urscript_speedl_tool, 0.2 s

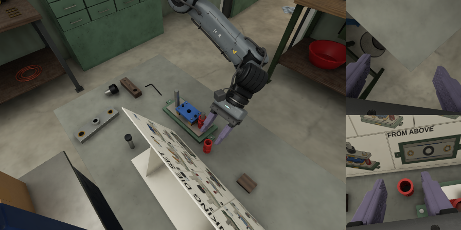R 99 531 323, -51 75 -43, -65 0 76, 52. L 402 320 160, -14 99 -8, 27 11 96, 94. Base. Camera 627, -4 79 61, 100 5 0

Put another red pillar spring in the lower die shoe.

speedl(in_tool([-0.034, -0.009, 0.098, 0.01, 0.06, 0.01]), a=5) # right
rq_move(113) # right
speedl(in_tool([0.000, 0.000, 0.000, 0.00, 0.00, 0.00]), a=5) # left
rq_move(0) # left
set_base([0.000, 0.000, 0.00])
